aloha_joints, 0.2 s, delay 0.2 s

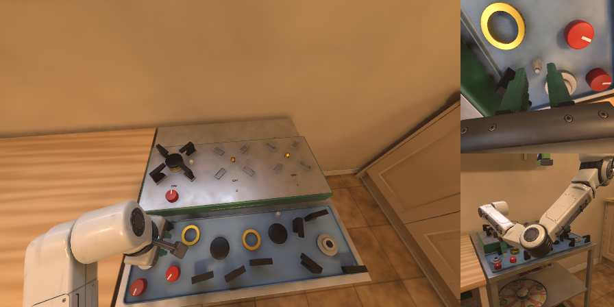R joints 63 -51 -102 99 -52 -105 113, 529 401 832, 0 1 -100, -100 -9 0, 29. Torso joints 416. Base. Head 10 54. Camera 514 208 1328, 58 10 -81, 17 -98 0
[1.092, -0.898, -1.785, 1.731, -0.908, -1.834, 1.965, 0.31, 0.416, 0.000, 0.000, 0.000, 0.175, 0.941]

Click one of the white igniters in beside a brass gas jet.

[1.084, -0.884, -1.763, 1.714, -0.891, -1.805, 1.979, 0.31, 0.416, 0.000, 0.000, 0.000, 0.175, 0.941]
